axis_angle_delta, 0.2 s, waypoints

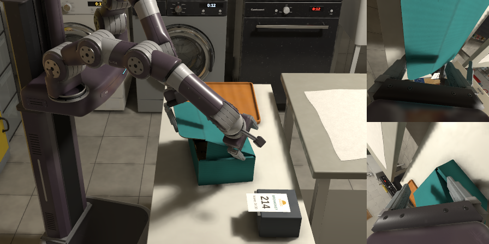R 644 -191 142, 22 63 -75, -24 -71 -67, 93. L 470 -187 185, 41 -13 -90, 87 35 34, 94. Base. Camera 777 -1438 986, -22 82 -53, 97 26 0

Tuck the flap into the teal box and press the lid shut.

right position: 0.0 0.1 -0.4; rotation: 0.87 0.48 -0.12 0.3; gripper: 9.4
left position: -0.5 -0.2 -0.2; rotation: -0.22 0.98 0.00 1.8
base: 0.0 0.0 0.0
